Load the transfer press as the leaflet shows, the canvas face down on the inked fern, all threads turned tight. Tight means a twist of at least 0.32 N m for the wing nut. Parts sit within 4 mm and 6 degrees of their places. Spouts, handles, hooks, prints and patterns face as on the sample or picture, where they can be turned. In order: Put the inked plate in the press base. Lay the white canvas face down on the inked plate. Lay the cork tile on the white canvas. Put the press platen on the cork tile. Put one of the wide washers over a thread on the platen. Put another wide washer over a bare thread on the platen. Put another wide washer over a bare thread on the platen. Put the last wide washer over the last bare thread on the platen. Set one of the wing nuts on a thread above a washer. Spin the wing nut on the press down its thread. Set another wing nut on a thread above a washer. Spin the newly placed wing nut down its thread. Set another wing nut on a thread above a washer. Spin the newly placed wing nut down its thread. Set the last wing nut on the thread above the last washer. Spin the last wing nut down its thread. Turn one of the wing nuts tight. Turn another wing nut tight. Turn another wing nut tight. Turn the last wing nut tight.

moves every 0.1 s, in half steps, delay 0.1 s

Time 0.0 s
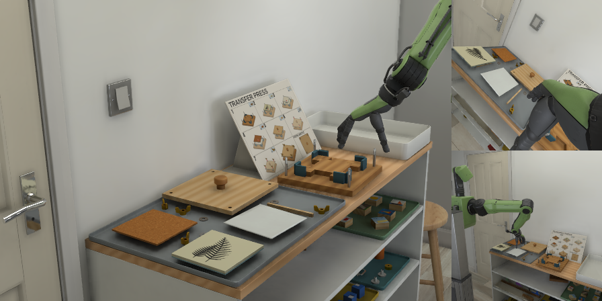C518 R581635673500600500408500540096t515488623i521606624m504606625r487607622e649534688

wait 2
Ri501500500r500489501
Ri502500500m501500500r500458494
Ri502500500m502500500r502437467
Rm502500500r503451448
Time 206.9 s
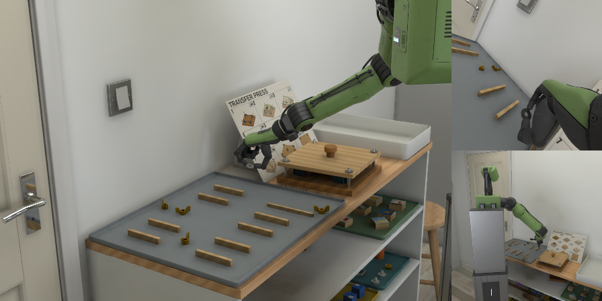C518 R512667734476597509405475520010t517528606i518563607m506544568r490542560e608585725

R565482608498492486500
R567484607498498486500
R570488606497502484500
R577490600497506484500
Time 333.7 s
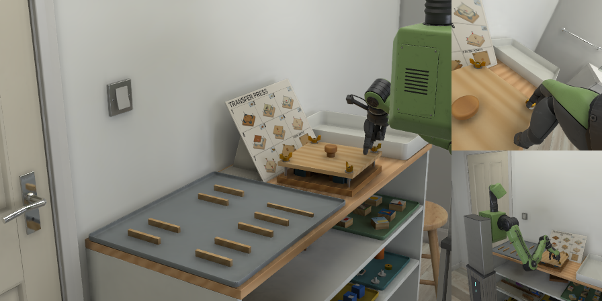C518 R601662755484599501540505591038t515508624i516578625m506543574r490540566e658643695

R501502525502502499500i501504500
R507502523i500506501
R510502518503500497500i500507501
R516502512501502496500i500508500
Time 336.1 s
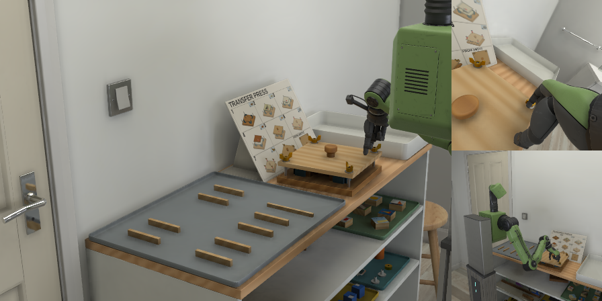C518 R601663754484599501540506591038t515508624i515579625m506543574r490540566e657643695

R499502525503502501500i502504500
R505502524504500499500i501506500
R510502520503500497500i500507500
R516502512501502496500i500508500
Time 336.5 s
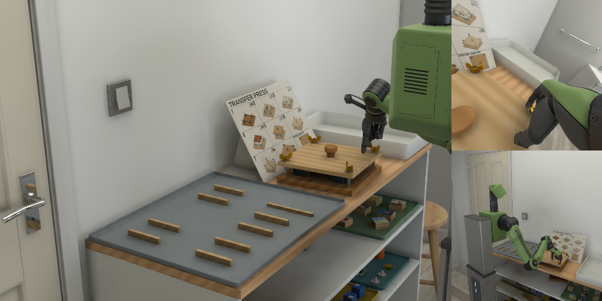C518 R602663759485599503541503591039t515508624i516580625m506543574r490540566e658641697

R521502506500502494500i499508500
R523502501500502492500
R522502495498502492500i499506500
R520500490498502494500
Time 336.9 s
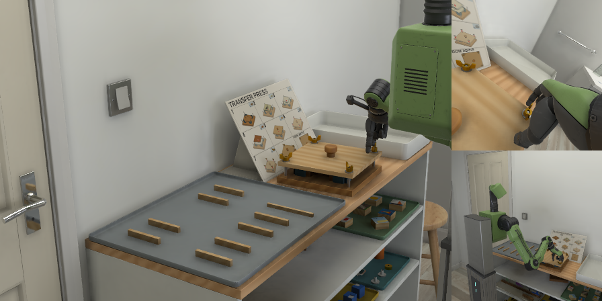C518 R606663759490599503542502591041t515508624i516585626m506543574r490540566e660640698

R520500483498502494500
R516500478496500495500i498503499
R511500476i498501499
R505500475497500499500
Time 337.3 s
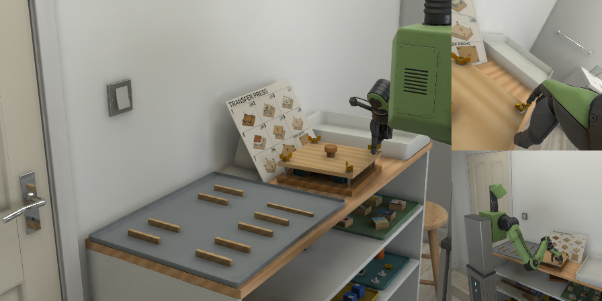C518 R609663755493600501542502591044t515508624i516590625m506543574r490540566e663640696

R499498477496500499500i498497500
R495498483496500501500i498496500
R492498488499498503500i498495500
Ri499494500
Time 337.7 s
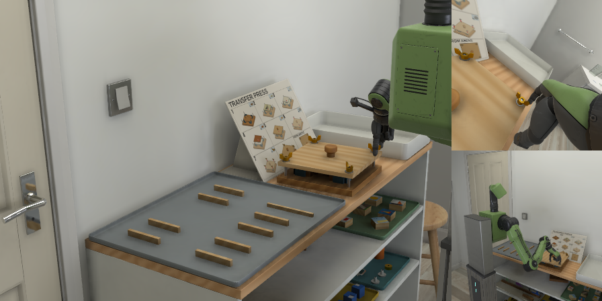C518 R609663752493600499542504591044t515508624i514590625m506543574r490540566e663641695

Ri500493501
Ri501493501
Ri501493501
Ri501493500
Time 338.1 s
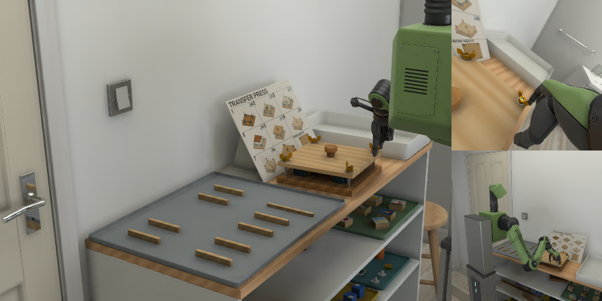C518 R609663751493600499541504591042t515508624i514587625m506543574r490540566e663641695

hold
hold
hold
Ri501496500
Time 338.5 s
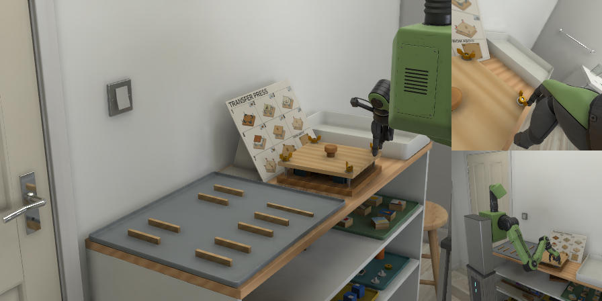C518 R609663751493600499541504591041t515508624i514585625m506543574r490540566e663641695

R500498500
R501494502502500499500
R503486503504500499500
R503476501506498500500
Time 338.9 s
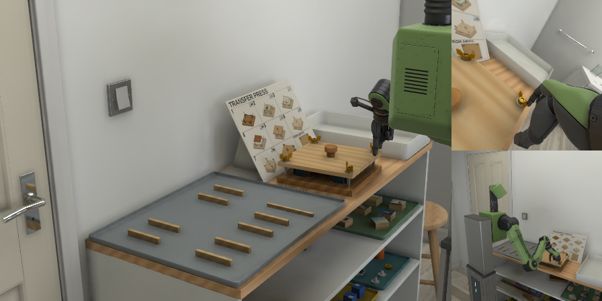C518 R609661752493600501541502591040t515508624i515582625m506543574r490540566e663640695

R504472505506498500500i500499500
R510474518507500496500i500502500
R515480529506502494500i500504500
R519490534505504494500
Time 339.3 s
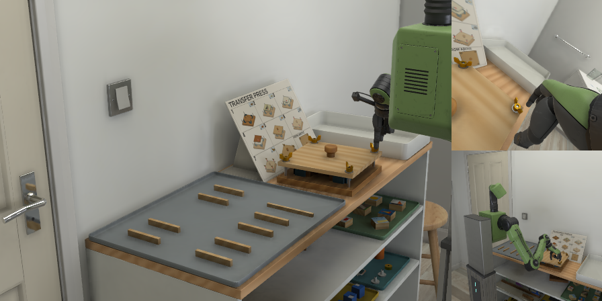C518 R611657755495600505541497591040t515508624i515583625m506543574r490540566e664638699

R515498527503504495500
R509500514
hold
hold
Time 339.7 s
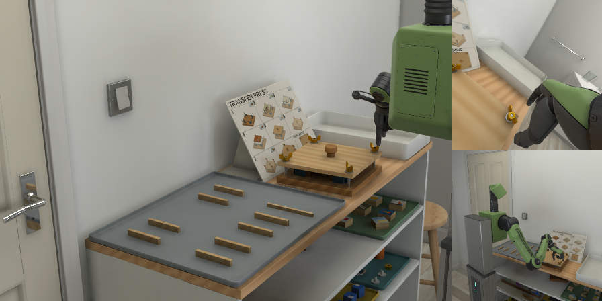C518 R613657759498600507543495590041t515508624i515585625m506543574r490540566e665636701

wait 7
Ri503504500m499494498r500496502
Ri505510500m499498492r500500507
Ri505509500m499499491r499502510
Ri503506500m500500493r498503510
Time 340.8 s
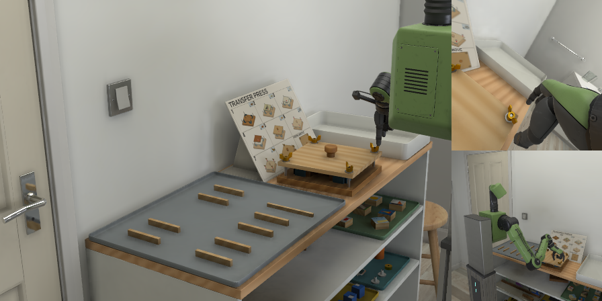C518 R613657759498600507543495590044t515508624i519592625m506540569r490538570e665636700

Rr498504510
Rr499505510
Rr500506510
Rr500507509
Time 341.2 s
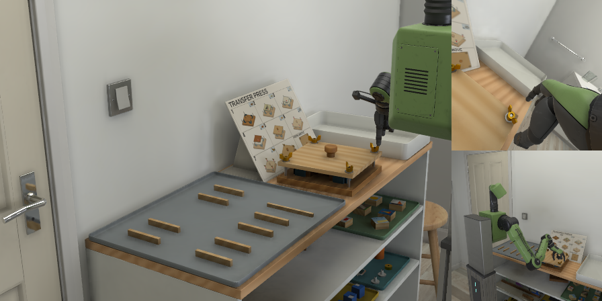C518 R613657759498600507543495590045t515508624i521596625m506540564r488544584e665636700

Rr500508509
Rr500509509
Rr500509508
Rr500510508
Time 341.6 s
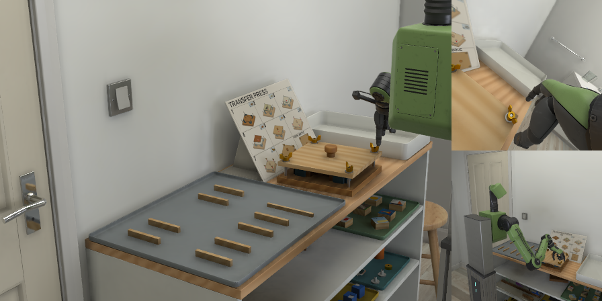C518 R613657759498600507543495590045t515508624i521596625m506540564r488556597e665636700

R498498501r500511507
R487490504498498501500r500511506
R474482510496494499500r500508505
R461482529490488495500r500506504
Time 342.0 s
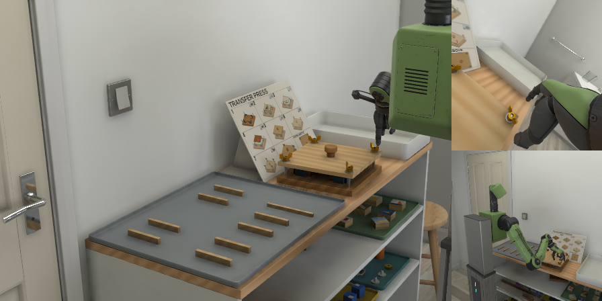C518 R611655760497600506542496591045t515508624i521596625m506540564r488568605e661637702

R453486546484482490500r500504504
R448488556479476488500r500504504
R447488558477472486500r500504504
R449490553474468485500r500504504
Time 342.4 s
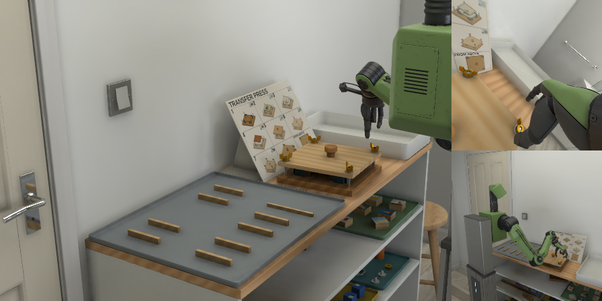C518 R602652769505600493528505596045t515508624i521596625m506540564r488574611e643636710

R452490548474466485500r500504503
R452492542475464487500r500504503
R455492537476464489500r500504503
R456492533476462489500r500504503
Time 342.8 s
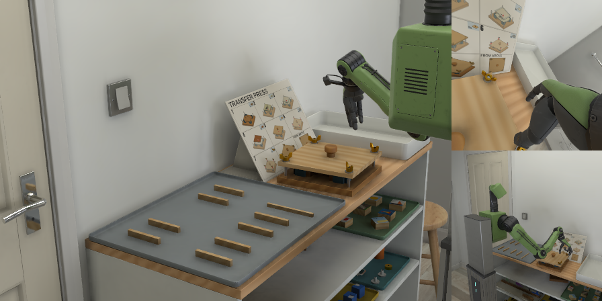C518 R591650779521595475502525597045t515508624i521596625m506540564r488580616e626629718

R459492529476460491500r500505503
R460494527479458492500r500505502
R463494524479458492500r500505502
R462494520479458494500r500505502
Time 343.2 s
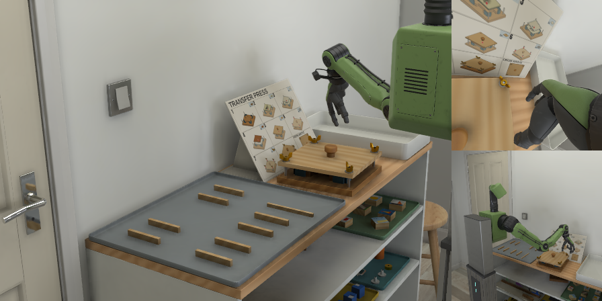C518 R584649784534589468480540589045t515508624i521596625m506540564r488586619e613618724

R463494516479456494500r499505502
R466496513482456495500r499504501
R468496512484456496500
R469498509485454498500
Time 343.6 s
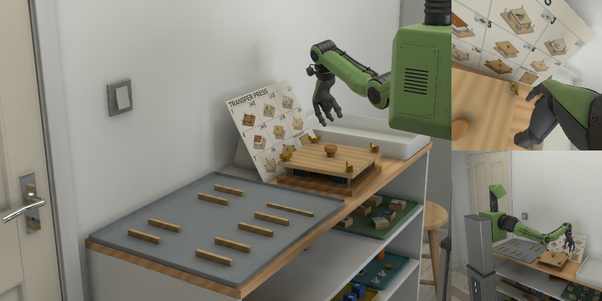C518 R577647787548582468456554572045t515508624i521596625m506540564r487592621e604607727

R471498509487456498500
R478500509489462499500
R481504508494468500500
R488508508498476501500
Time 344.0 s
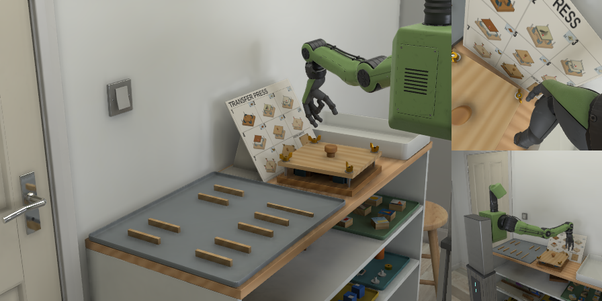C518 R572647790557579477438560550045t515508624i521596625m506540564r487592621e598596729

R492508509501484502500
R496504508501492502500
R499502503
hold
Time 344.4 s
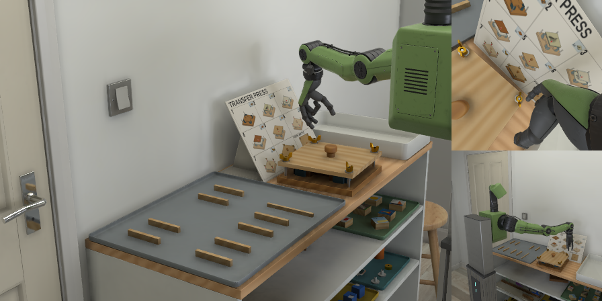C518 R571649791559579482432560543045t515508624i521596625m506540564r487592621e597593730

R500500500500500500500
hold
hold
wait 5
R503504489494486495500
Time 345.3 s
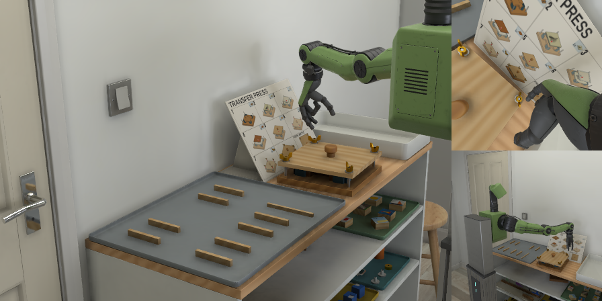C518 R571649791559579482432560543045t515508624i521596625m506540564r487592621e597593730

R506508479489472491500
R507512475486464490500
R507516475487466491500
R503528482
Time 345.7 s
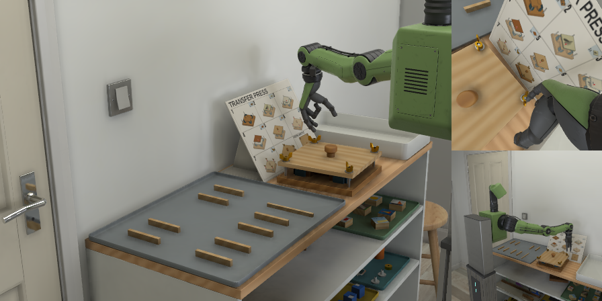C518 R573651788566575489429566524045t515508624i521596625m506540564r487592621e596596728

R499538490499500498500
R498536492504520501500
R493528492507538502500
R486514490508560504500
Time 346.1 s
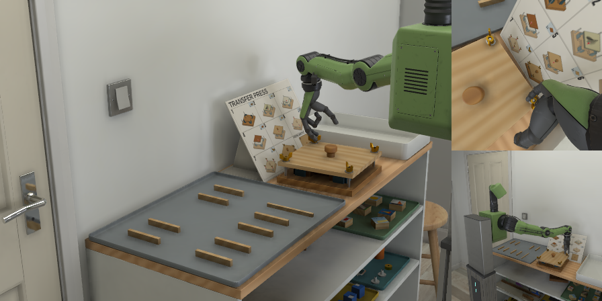C518 R572658785565574484432566531045t515508624i521596625m506540564r487592621e597600727

R481506487508578504500
R478502490508586504500
R477502493508586504500
R476502497509588503500i499503499
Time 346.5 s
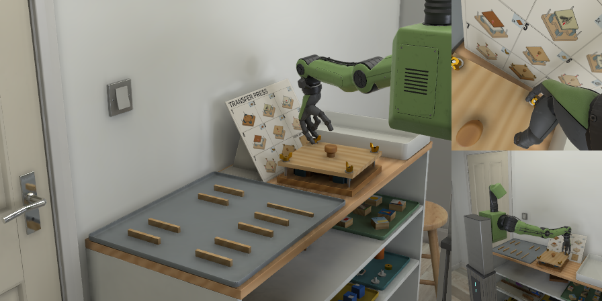C518 R568659781548577458455563564045t515508624i521595626m506540564r487592621e596599727

R477502501509588503500i498504499
R478502503509586503500i498505499
R477502507509586503500i499505499
R478502511509588503500i500505499
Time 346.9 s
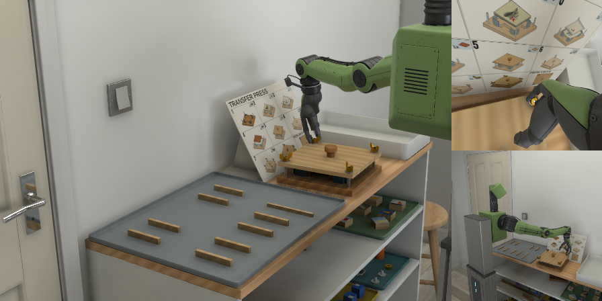C518 R562660781513581443501557582045t515508624i520596625m506540564r487592621e596599727

R481502514510588505500i501504500
R484502517510586505500i501503500
R487502519510586505500i501500500
R489502520510588505500i501498500
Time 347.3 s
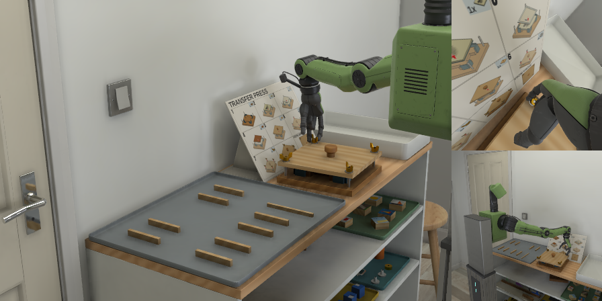C518 R556660785472585456554552566046t515508624i522598626m506540564r487592621e595599727

R492500521510588505500i500497500
R496498522510586505500i499497499r501500501
R499498523510586505500i497498499r501501501
R503498522511588507500i496501499r502500501
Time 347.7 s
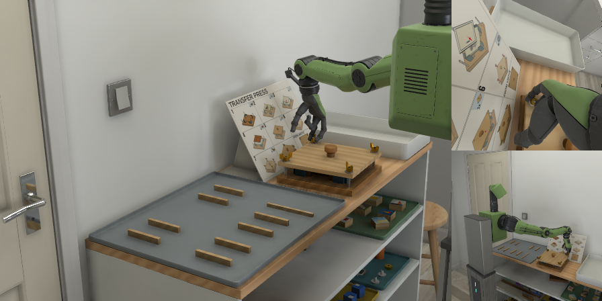C518 R554660790452586483580551531043t515508624i522593625m506540564r487593622e595599727

R507498521511588507500i496504500
R512498519511588507500i497505500
R514498519511584507500i499504500
R512500513506562505500i501503500r501500499
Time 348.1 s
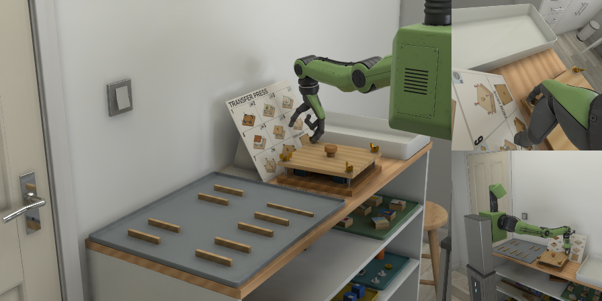C518 R555659796450583522582554482045t515508624i519596625m506540564r488592622e595600726

R508500506503538503500i503502500r500500498
R506500505503524501500i503502500r500500498
R506500505503522501500i503502499
R506500505503522501500i501502499
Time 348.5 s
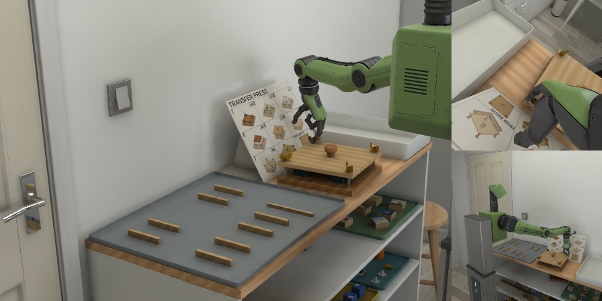C518 R557659798456582538573557462045t515508624i523596626m506540564r488593620e595599727

R505498503503522503500i498502498r500500502
R505498503503522501500i495504498r500498503
R505500503503522501500i493505498r500495503
R504500501503514501500i493506499r500496503
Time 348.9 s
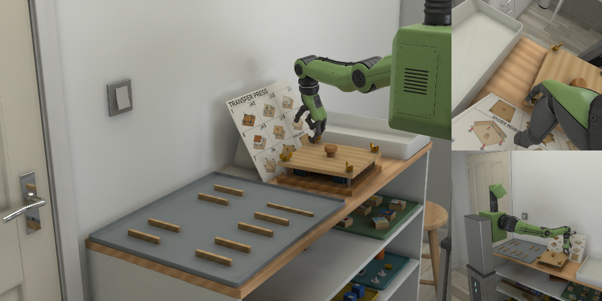C518 R559659800462580546565559451045t515508624i521595625m506540564r487593622e595599727

Rr501497501
Ri498502500r502499499
Ri502500501r503503497
R497502499500498500500i505498501r504507496
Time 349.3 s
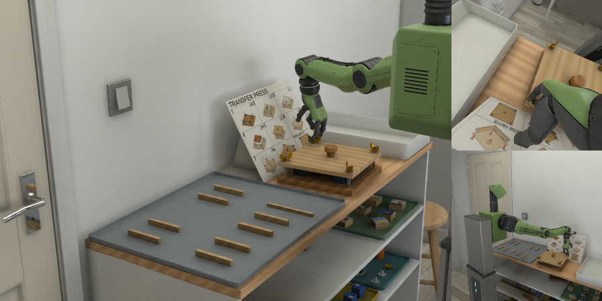C518 R559659800464580548563559449046t515508624i519598625m506540564r487590623e596600726

R495500497497484499500i506496501r504507495
R492498496497466497500r503508496
R490494495494450495500i499499500r500507498
R491490492492440494500r497503502
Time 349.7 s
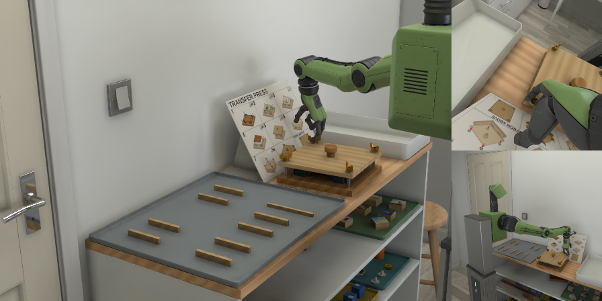C518 R557659798456582537573557462044t515508624i524595626m506540564r490596618e595599726

R491480492492438494500i497501499r496495504
R491472492492444496500r495493504
R491466492492458496500r499494502
R493468492493470498500r502499500
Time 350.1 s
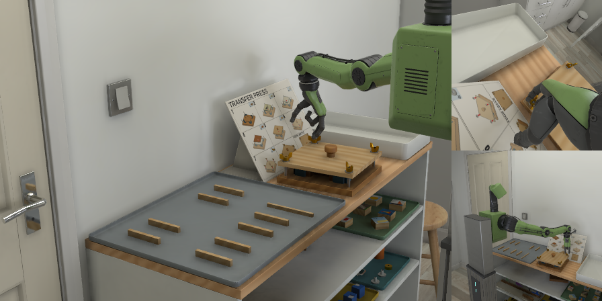C518 R555655796449584515584553488045t515508624i521595625m506540564r485592622e595597727

R496480495496484499500
hold
R500498500
Rr500501500
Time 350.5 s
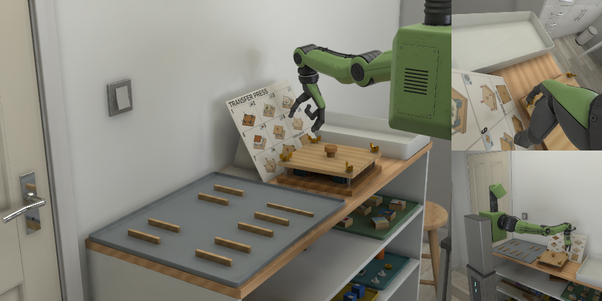C518 R555651795448585508585552495045t515508624i521596625m506540564r487592622e595595728

R500500500500498500500
R500498500500486500500
R498496501500470500500
R500494500497452499500
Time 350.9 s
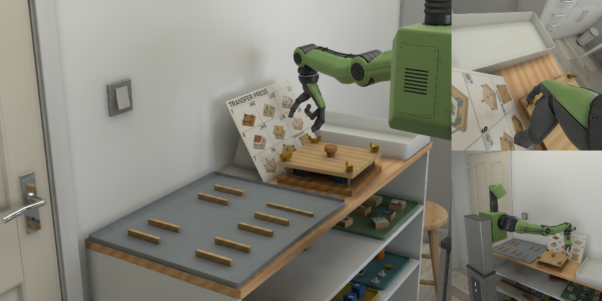C518 R554651795448585504585552501045t515508624i521596625m506540564r487593622e595595728

R502494499497438499500
R504492499497428499500
R508494498497420497500
R513496496496418495500
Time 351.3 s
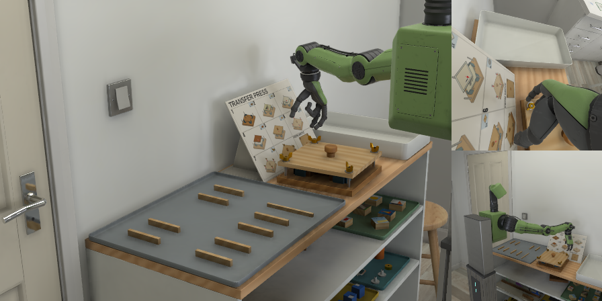C518 R555650794453586479576551539045t515508624i521596625m506540564r487593622e596593729

R517496495496416495500
R517496495496416495500
R517496495498416494500
R519498492498416492500
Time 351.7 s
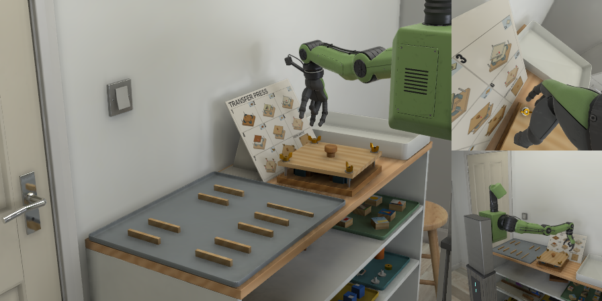C518 R560649791482586453537550578045t515508624i521596625m506540564r487593622e598593730

R519498492496416493500
R517498495496416493500
R517498495496416493500
R517500495495416491500
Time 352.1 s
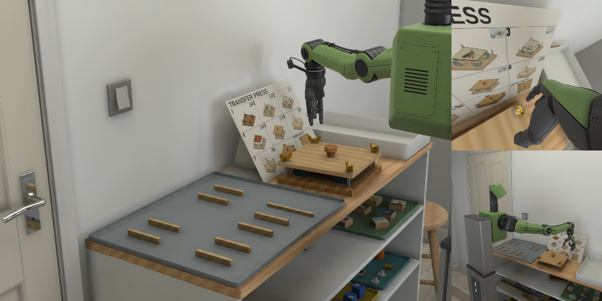C518 R565648790513585449494552585045t515508624i521596625m506540564r487593622e598593730

R514498498495416491500
R512500498498416492500
R511500501498418492500
R508502500495428491500
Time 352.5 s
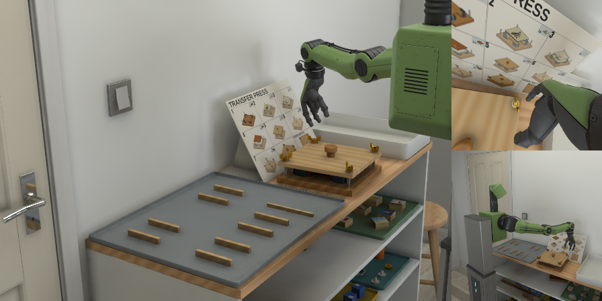C518 R569648790546582466450556566045t515508624i521596625m506540564r487593622e598594730

R504502501496438493500
R502504499496452495500
R502504499499464496500
R500502500499480498500
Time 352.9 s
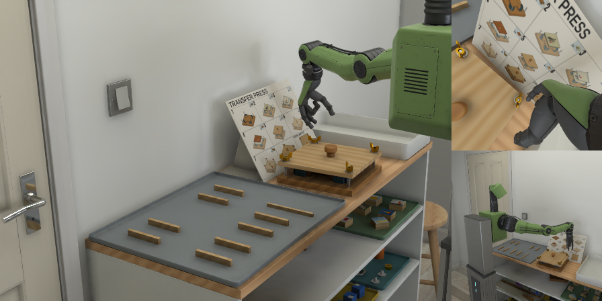C518 R571649791560579488429560537045t515508624i521596625m506540564r487593622e597594729

hold
hold
hold
hold
hold
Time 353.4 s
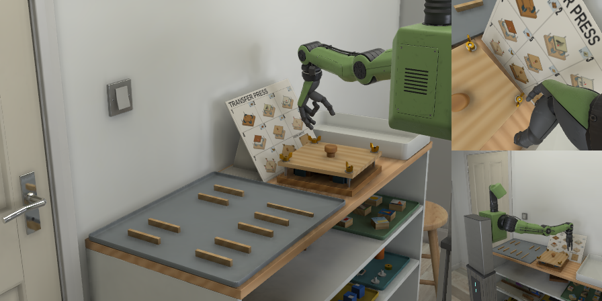C518 R571649792561579489428560535045t515508624i521596625m506540564r487593622e597594729

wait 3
R504506480492500494500
R507514462484500490500
R506524465487500491500
R502528479492502496500
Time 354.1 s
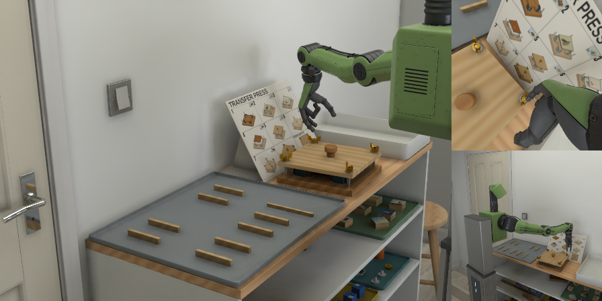C518 R572651787564575484431565531045t515508624i521596625m506540564r487593622e596596728

R498534488499512498500
R495536491504526501500
R491528492507540502500
R487512491507552502500
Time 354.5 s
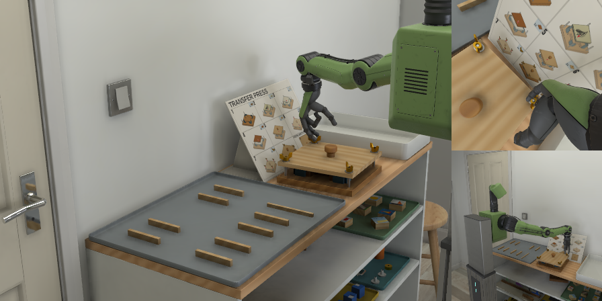C518 R571658783562575476436566540045t515508624i521596625m506540564r487593622e596599727

R482504491507570502500
R479502492508586504500
R474502496509592503500
R473502502509594503500
